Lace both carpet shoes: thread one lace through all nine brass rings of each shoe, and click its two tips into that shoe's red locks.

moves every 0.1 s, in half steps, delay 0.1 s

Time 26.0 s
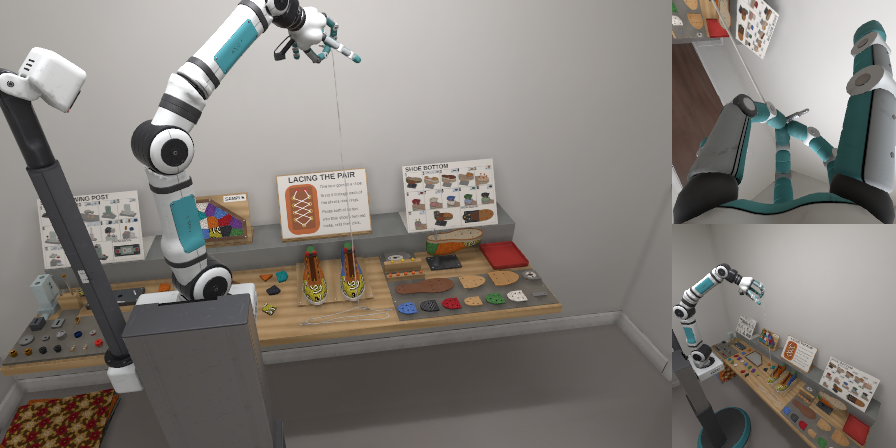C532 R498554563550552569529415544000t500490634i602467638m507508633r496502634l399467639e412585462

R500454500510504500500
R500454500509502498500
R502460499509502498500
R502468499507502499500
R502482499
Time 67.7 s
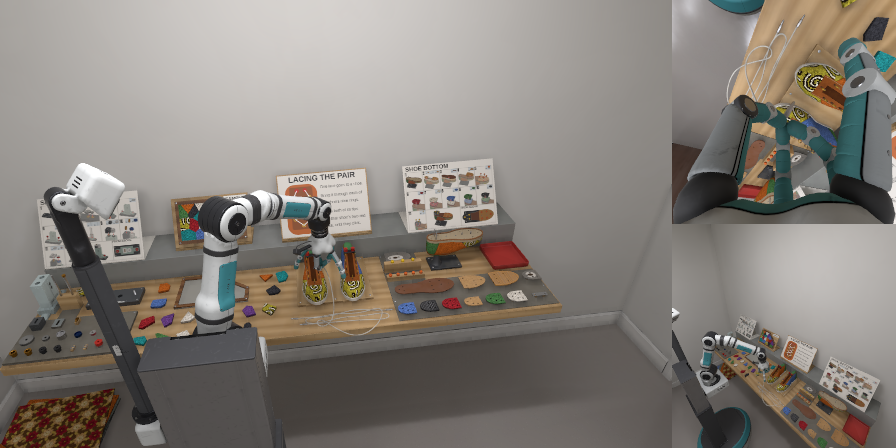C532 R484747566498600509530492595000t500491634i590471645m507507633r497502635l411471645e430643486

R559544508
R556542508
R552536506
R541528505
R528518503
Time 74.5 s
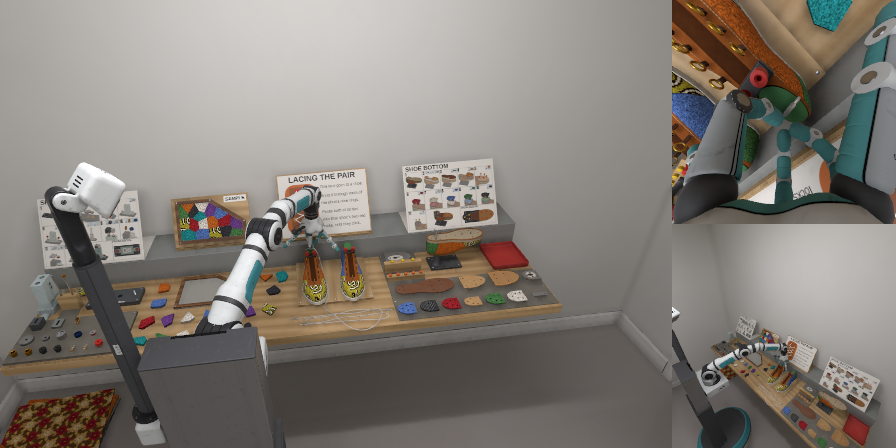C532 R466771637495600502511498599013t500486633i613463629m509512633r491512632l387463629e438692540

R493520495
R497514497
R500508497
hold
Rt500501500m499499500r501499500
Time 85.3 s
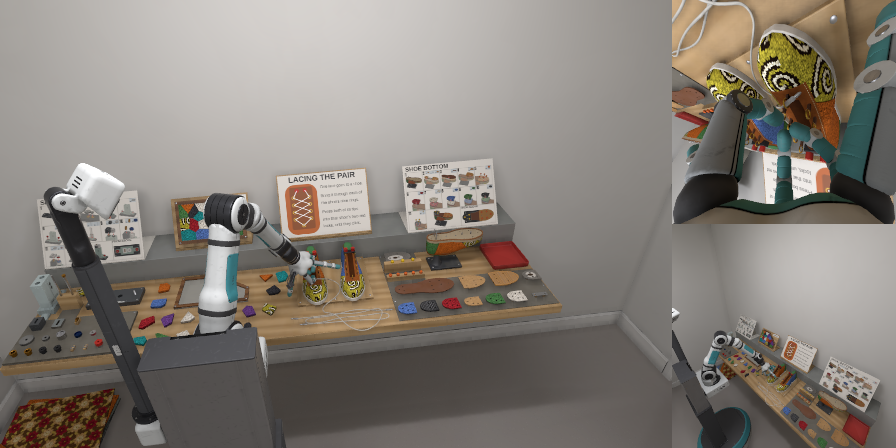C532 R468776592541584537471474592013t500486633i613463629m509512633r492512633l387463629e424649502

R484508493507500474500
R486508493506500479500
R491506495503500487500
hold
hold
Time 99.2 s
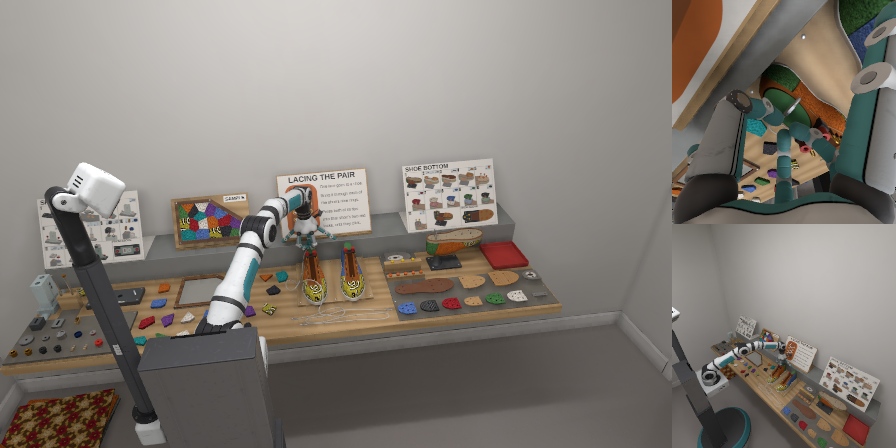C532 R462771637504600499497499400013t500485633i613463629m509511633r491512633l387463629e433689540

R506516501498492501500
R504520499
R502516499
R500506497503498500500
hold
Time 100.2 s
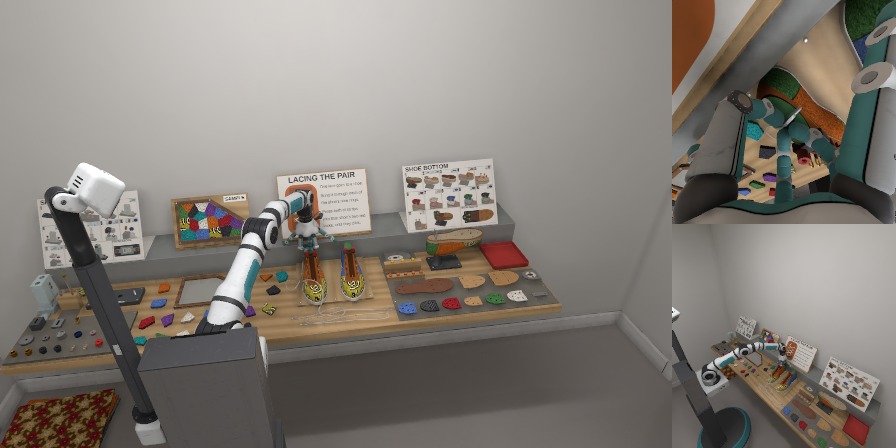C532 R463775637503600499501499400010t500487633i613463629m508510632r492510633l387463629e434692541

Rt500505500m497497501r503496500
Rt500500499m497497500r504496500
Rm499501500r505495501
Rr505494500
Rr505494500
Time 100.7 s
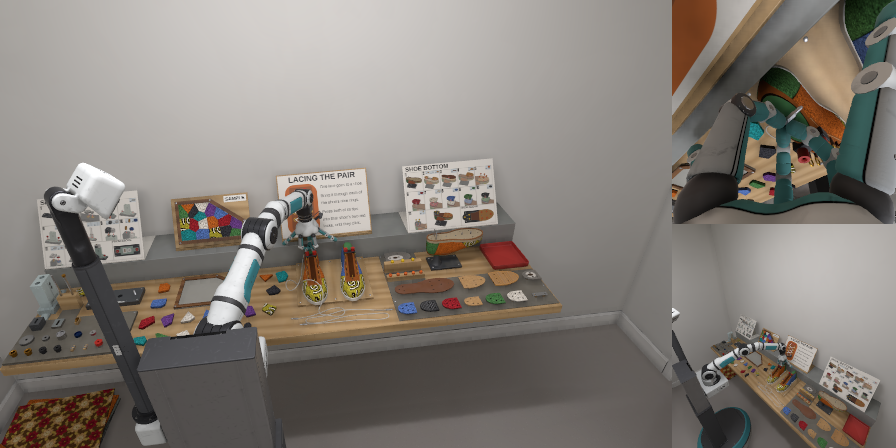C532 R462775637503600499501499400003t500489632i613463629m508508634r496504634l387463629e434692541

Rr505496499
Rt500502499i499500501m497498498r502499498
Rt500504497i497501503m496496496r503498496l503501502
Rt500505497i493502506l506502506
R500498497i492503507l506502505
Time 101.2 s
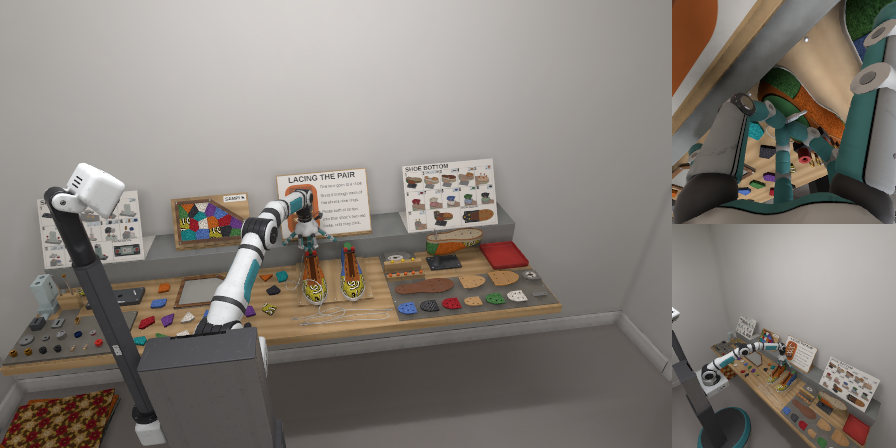C532 R462775637503600499501499400002t500489632i610464632m507508633r496503633l390464632e434692541

R500488497l506502505
R500478497i494502505l506502505
R500472497i494502505l506502505
R500472497r504497497l506502504
R500474497
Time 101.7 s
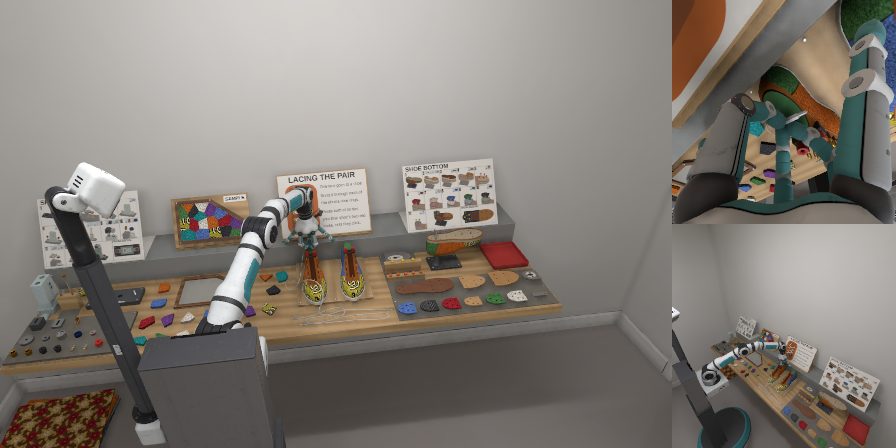C532 R462771637503600499501499400002t500490632i601467639m507508633r496503634l398467638e434690541

R500480497
Rl504501502
Rl505502503
Rl505502503
Rl505502502
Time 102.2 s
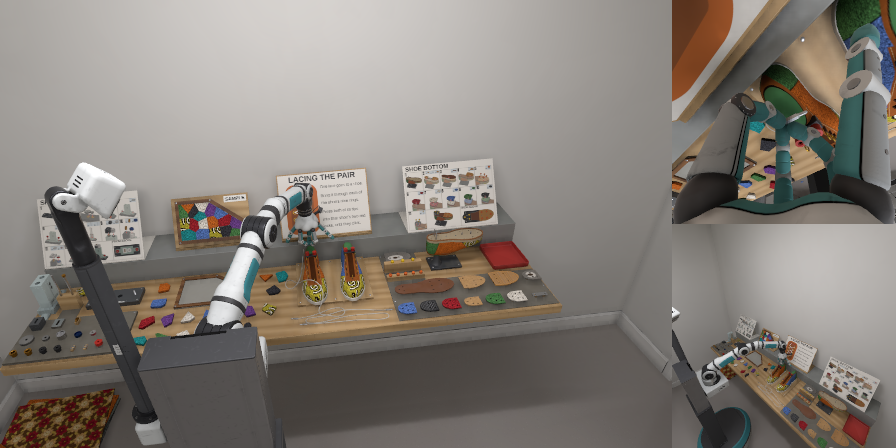C532 R463768637503600499501499400002t500490633i600468640m507508633r496503634l405469643e434689540

hold
Rl503501501
R497498497
hold
Rl501500501
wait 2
R501490492
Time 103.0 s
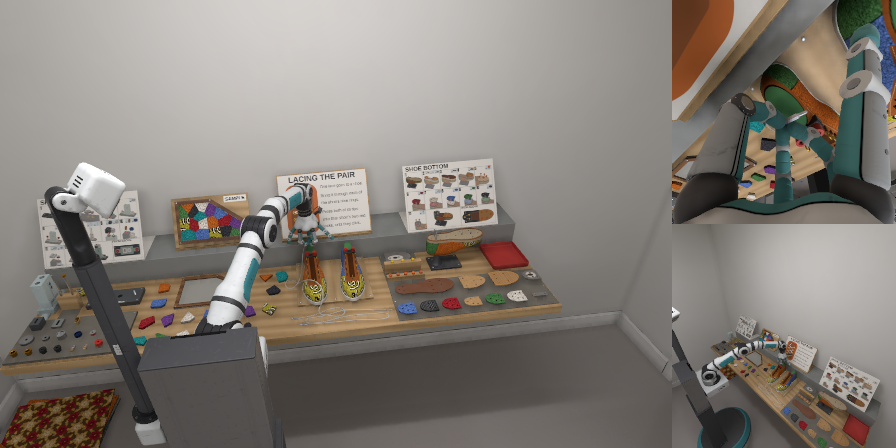C532 R462768637503600499501499400002t500490633i600468640m507508633r496503634l410471645e434689540

R500482484
R502486467502498499500
R503496451
R504502432503494500500
R503506422505490503500
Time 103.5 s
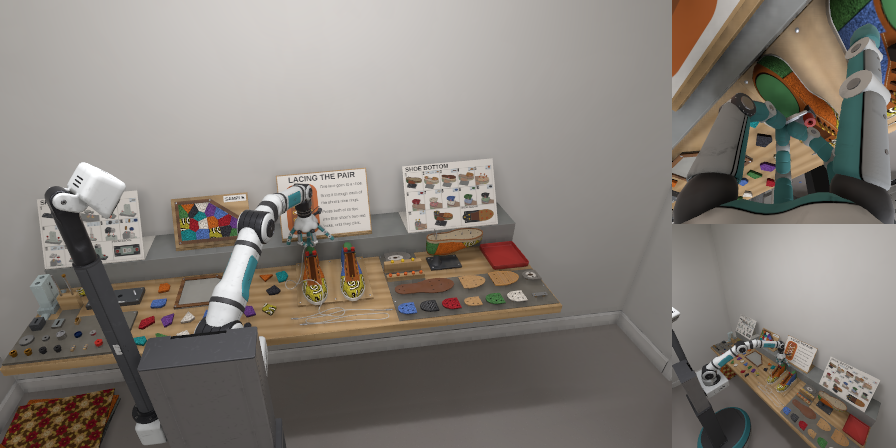C532 R463766631504600499502499400002t500490633i600468640m507508633r496503634l411471645e433680535

R506508425508486506500
R505508437510484510500
R503506453510484510500
R502504465508486509500
R503506463508484509500
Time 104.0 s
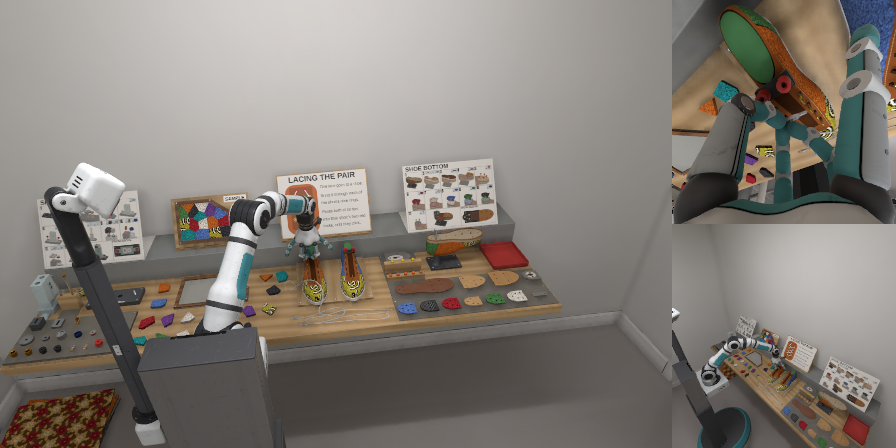C532 R463768614497600508515508401002t500490633i600468640m507508633r496503634l411471645e434664521

R506508454509478511500
R504512439507470512500
R504514429503466510500
R505516434498468507500
R505516449494472502500
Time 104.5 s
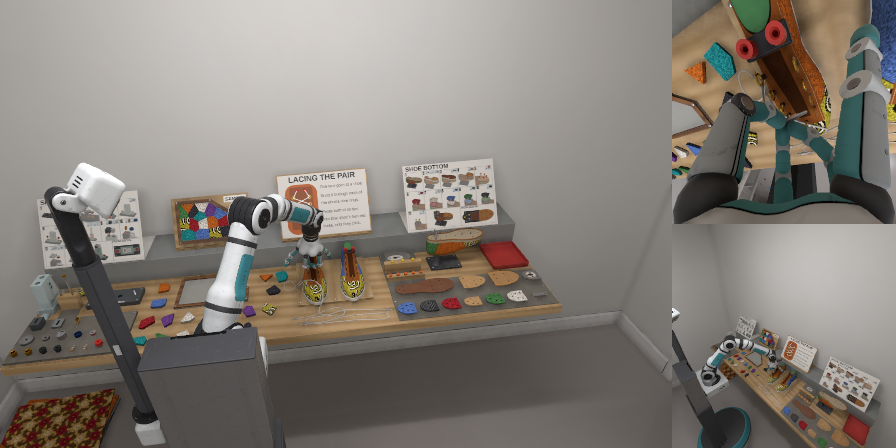C532 R464772599485598511538516409002t500490633i600468640m507508633r496503634l411471645e437658512

R504518471494480502500
R504522489496488501500
R504524502
R502520509
R501510507
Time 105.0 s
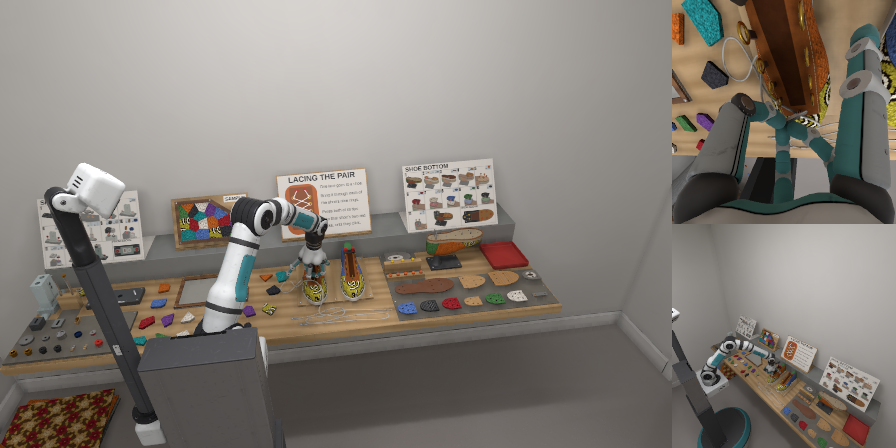C532 R465778594483598506550514414002t500490633i600468640m507508633r496503634l411471645e439660515

hold
hold
hold
hold
R504500502501500502500
R507502505500500503500
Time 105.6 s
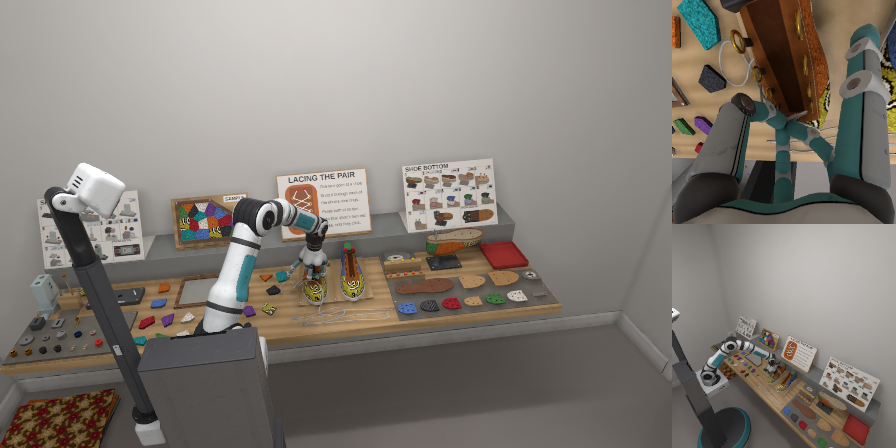C532 R465779595483598506550514414002t500490633i600468640m507508633r496503634l411471645e439661515

R508504504498502501500
R508502504500506497500
R504500502501508494500
R500500500501510492500
R501500502501510492500
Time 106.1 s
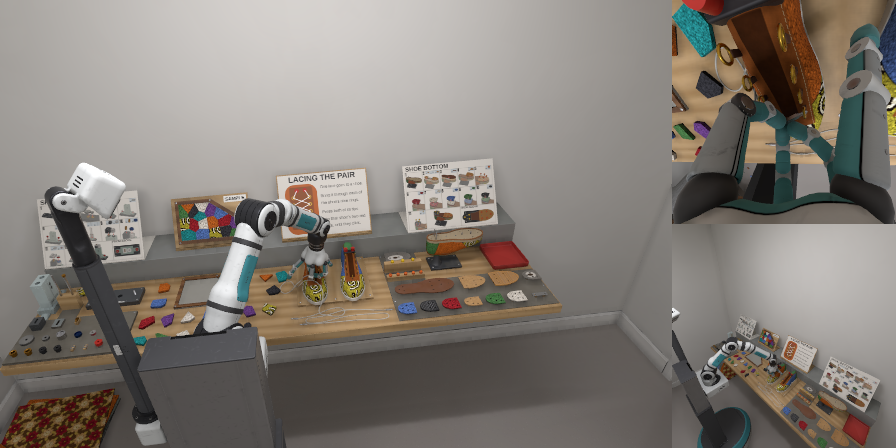C532 R467780596485599506546513412002t500490633i600468640m507508633r496503634l411471645e439662516

R501500502501510492500
R500500500501510492500
R500500500501510492500
R501500502501510492500
R501500502501510492500
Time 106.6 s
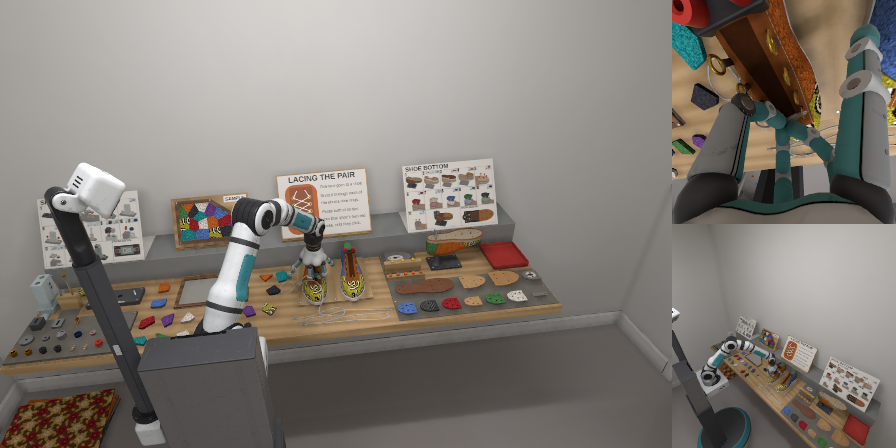C532 R468781597493599508538510408002t500490633i600468640m507508633r496503634l411471645e437661516

R500500500501512492500
R500500500499512493500
R500500500499510493500
R501500502499510493500
R503500500500510490500
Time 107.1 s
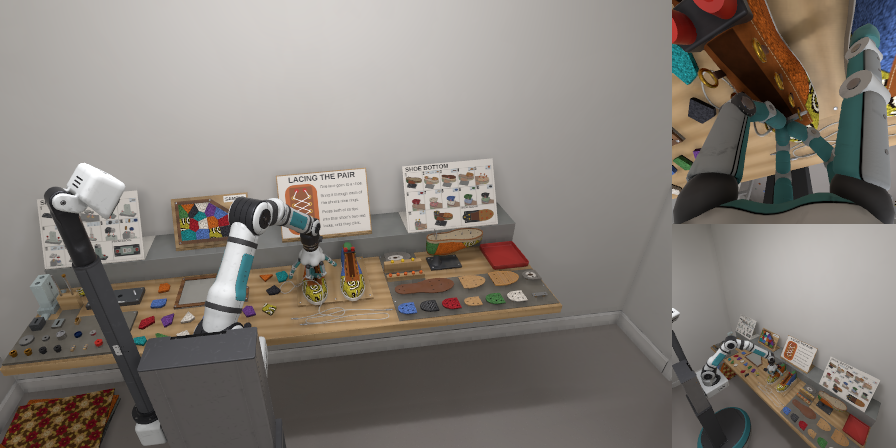C532 R468781598501600508529507405002t500490633i600468640m507508633r496503634l411471645e435660516

R501500502500510490500
R500498500499510493500
R503498500499510493500
R503498500499510493500
R503500500498512491500m497496497
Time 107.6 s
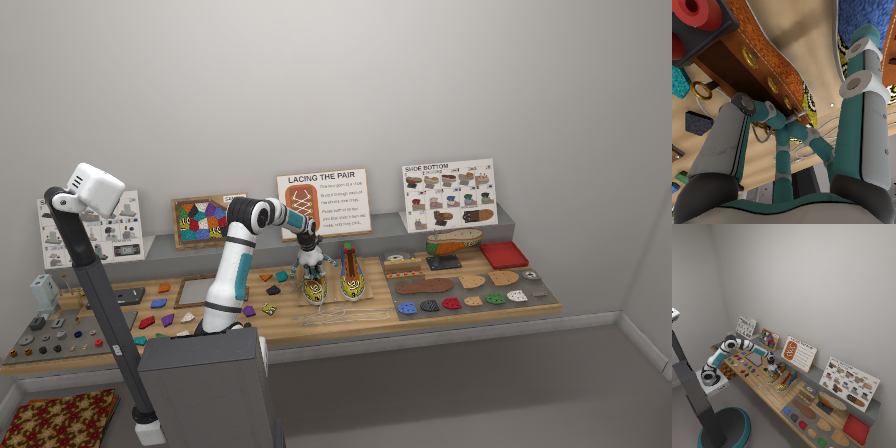C532 R469782599509599506520504402002t500490633i600468640m507509633r496503634l411471645e434660517

R503500500498512491500
R503500500499510493500
R503498500499510493500
R504498499498508494500
R504498499499506496500
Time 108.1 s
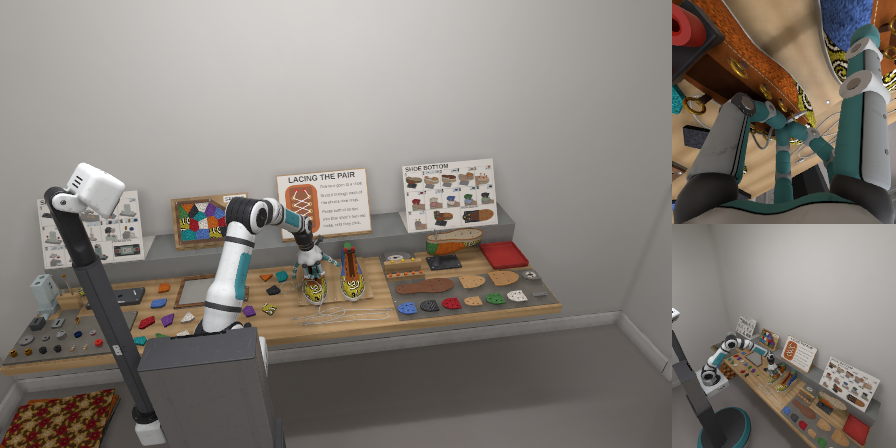C532 R470782599516599504510502401002t500490633i600468640m506509633r496503634l411471645e432661518

Rr504497497l499500499
hold
hold
Rt500503497i501499499m498496497r503498497l498499499
Rt500500498i506498495m500499498r500502498l490497494
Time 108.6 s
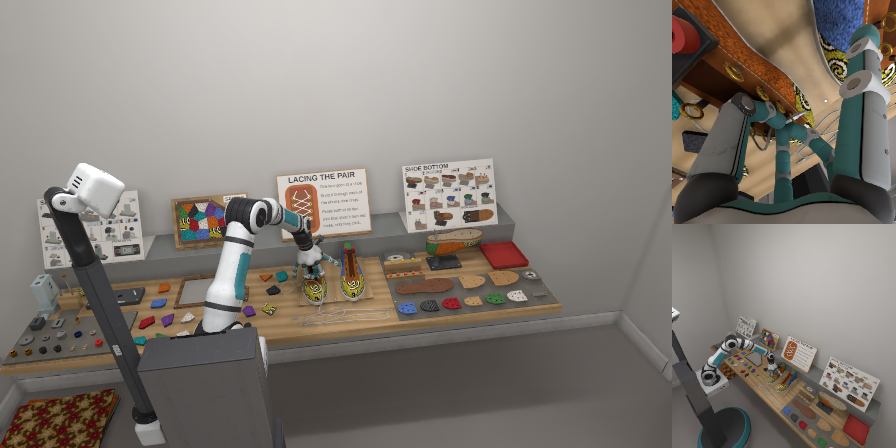C532 R470782599518598503508501400002t500490633i600468640m506509633r496503634l410471645e432661518

Rt500497500i510497492m502502500r497507499l486495491
Rt500496501m503503500r496509500l482494488
Ri509497493r497508500l485495489
R500500497t500498500r499504500
R500494497498498501500
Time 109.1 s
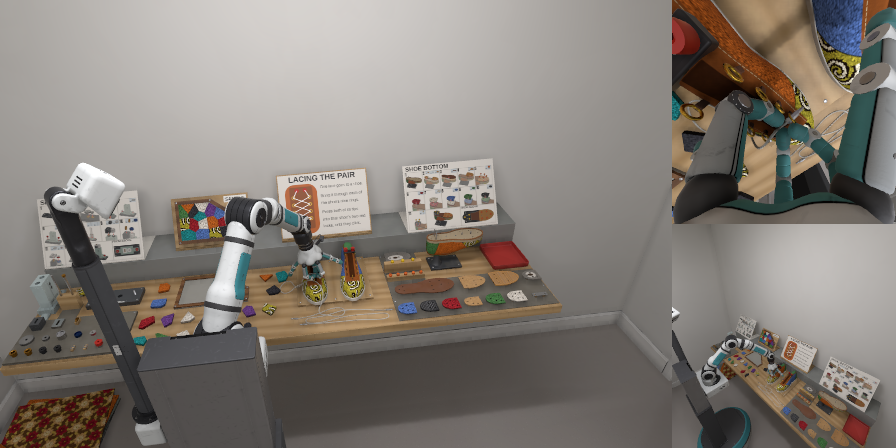C532 R471782599518598503509501400011t500486633i610464632m507511632r492510633l391465633e432661518

R500482497500498503500
R501474494504496507500
R504476489506494516500
R507478486509488526500
R510480484514484535500
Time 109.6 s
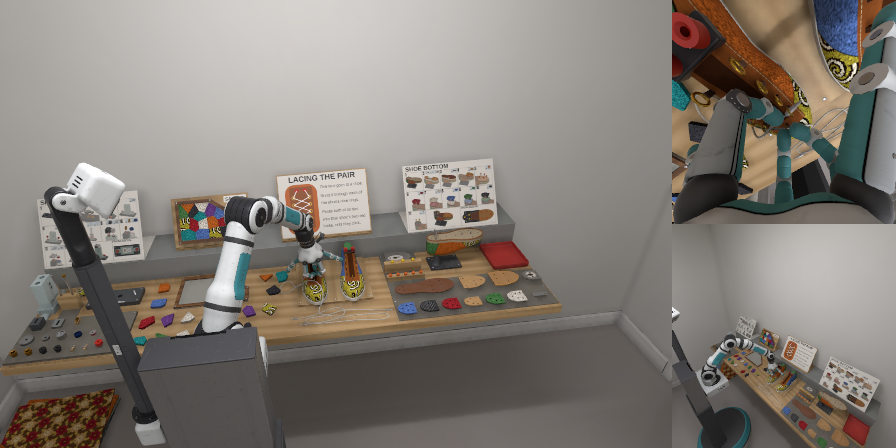C532 R471777598509599506512505401013t500485632i612464630m509512633r492512633l388463629e434659514

R510482484519480539500
R510486487523478538500
R508490491523480531500
R505496493519486523500
R503498495517490517500
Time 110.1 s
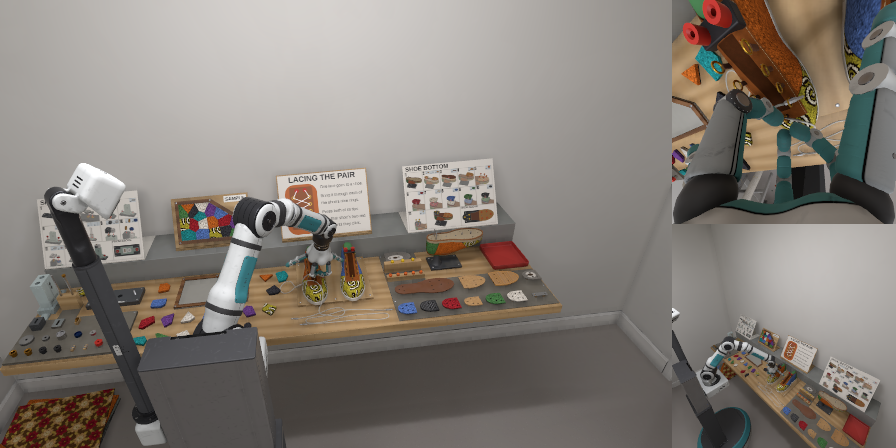C532 R472774595476595522525528407013t500485632i612464630m509512633r492512633l388463629e443658509

R503500495514490514500
R505502496517486517500
R512504498523480525500
R520506502526476528500
R525508502526476525500
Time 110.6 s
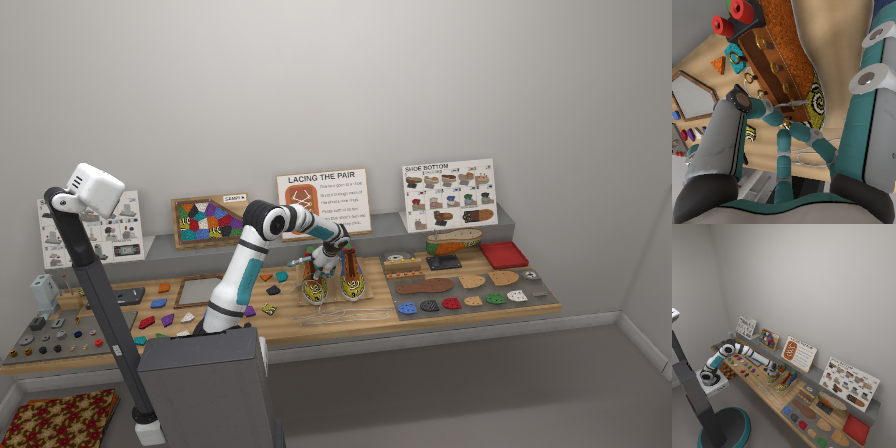C532 R474774595456584533531548418013t500485632i612464630m509512633r492512633l388463629e452663510

R524510504522480521500
R517510502514486514500
R510506500509492508500
R502502499
hold
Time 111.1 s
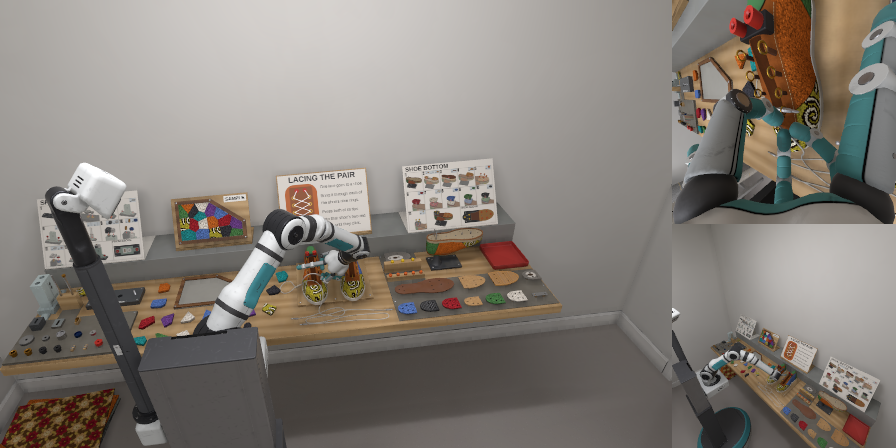C532 R478777597440571537533564431013t500485632i612464630m509512633r492512633l388463629e460671513

hold
hold
hold
R499506506494496499500
R499516511492494499500
R496524517490494500500
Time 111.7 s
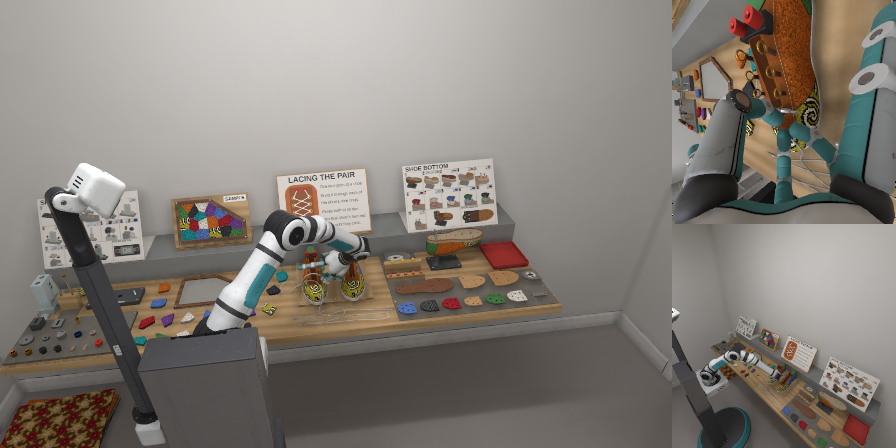C532 R478778597440572534535562430013t500485632i612464630m509512633r492512633l388463629e460674515

R494526515493494501500
R492522509496496501500
R490516503
R491508502
R494504502
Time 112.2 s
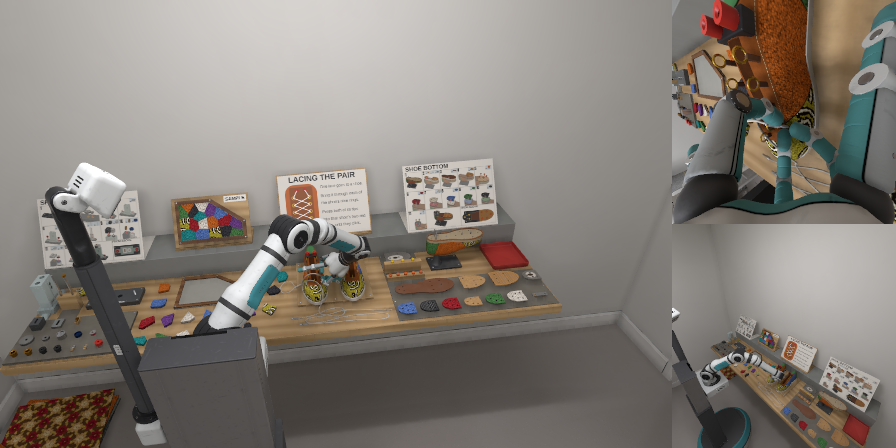C532 R477784601438573529537559428013t500485632i612464630m509512633r492512633l388463629e461679519

hold
hold
Rt500502500m499499500r501498500
Rt500505500m497496500r503496500
Rr503496500
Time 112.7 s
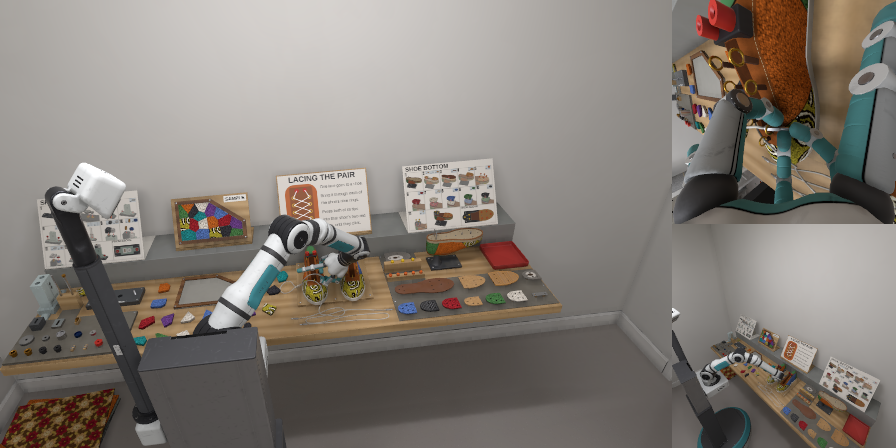C532 R476785601438573529537559428013t500486632i612464630m509512633r492511633l388463629e461679520

Rt500505500m497496500r503496500
Rt500505500m496496499r504495500
Rt500505500m499500499r505495501
Rt500500499m498499498r502499498
Rt500502497i499500500m497497497r503498495l502501502
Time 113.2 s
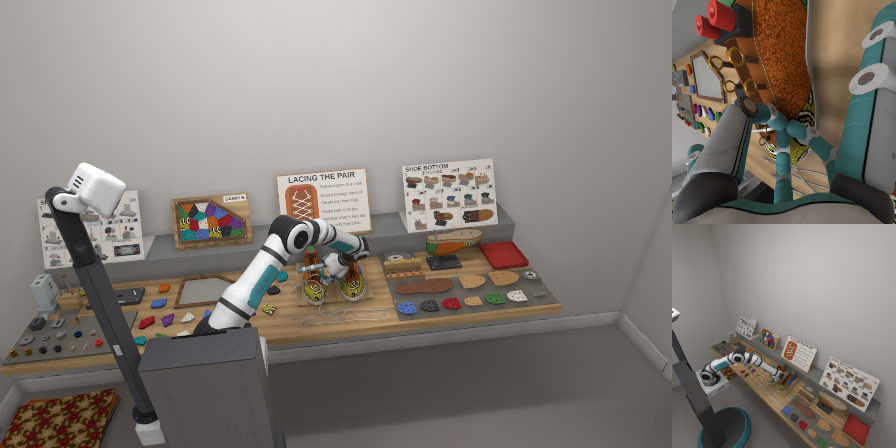C532 R477784601438573529537559428002t500493633i612464630m507508634r494506636l388463629e461679520

Ri497501502r503497494l505502505
Rt500504497i495502504m496496497r504496496l506502505
Ri496502504l506502505
R499498498500498500500i497501502l506502505
R504500499500494500500i498501502l506502505
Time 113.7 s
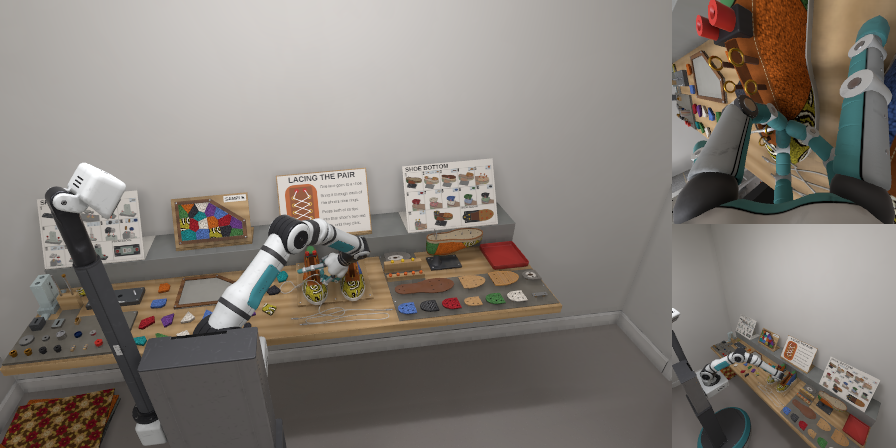C532 R476785601438573529537559428001t500492632i603467638m507507633r494506633l394466635e461680520

R510502502502490499500i497501502l506502504
R515500506502488499500i495501503m496497497r504497496l505501503
R514496507500486500500l503501502
R511488504500490500500i496501502l505502503
R507474502500494497500t500505496i496501502l505502503
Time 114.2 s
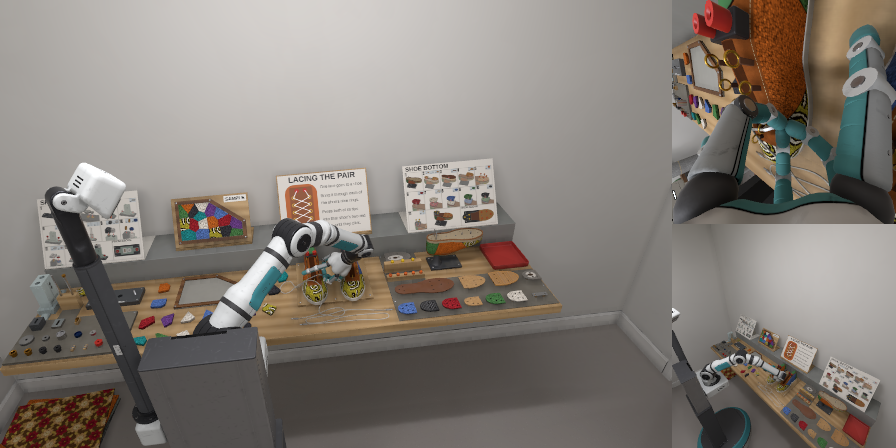C532 R479785602436573523543559432001t500492633i598468641m507506632r494506633l401468640e463685522

R505454496498498488500i496502502
R502436493496500477500i496502502r504496496l503501502
R501418492496500467500i496502502l503501501
R501406492495498463500i496501502
R501396494499494462500
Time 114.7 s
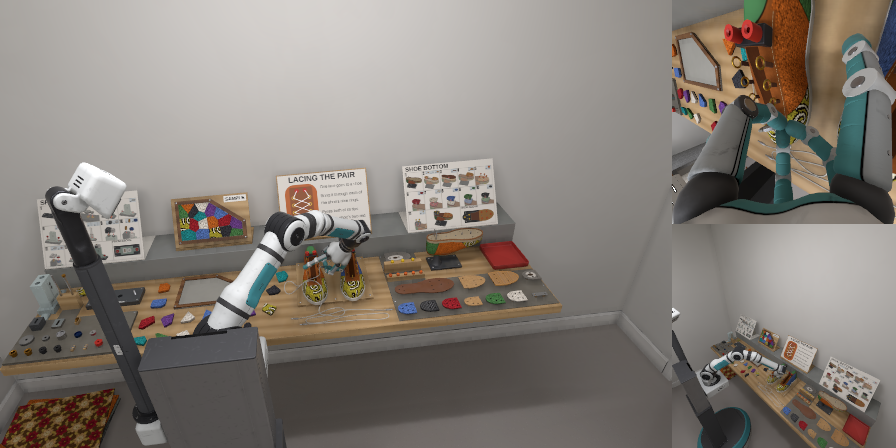C532 R481770602450585520555548432001t500492633i592471644m507506632r494506633l408470644e454670516

R502392499505492462500l503501501
R501388504510490465500
R501384507514490467500i499500500
R499384508516488469500
R499384506513488469500
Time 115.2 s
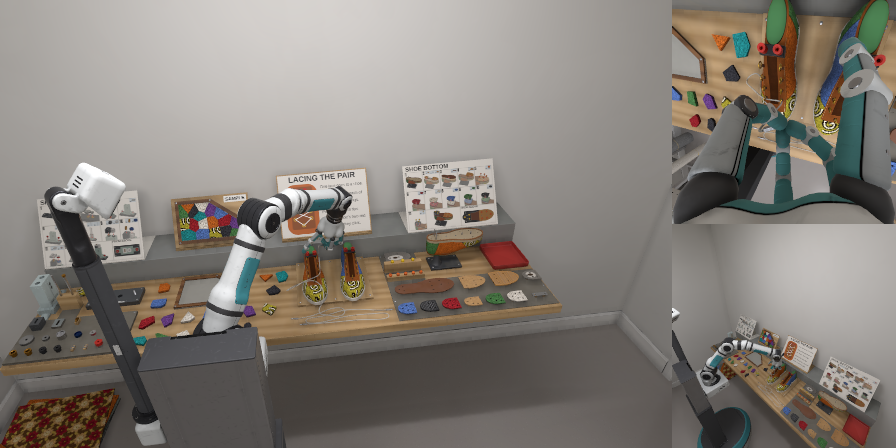C532 R483741603479595525573532440001t500492633i589471645m507506632r494506633l411471645e440654504

R501386507511490470500
R501384507514490470500
R501386507514490470500
R502384506513490471500
R502386506512490474500
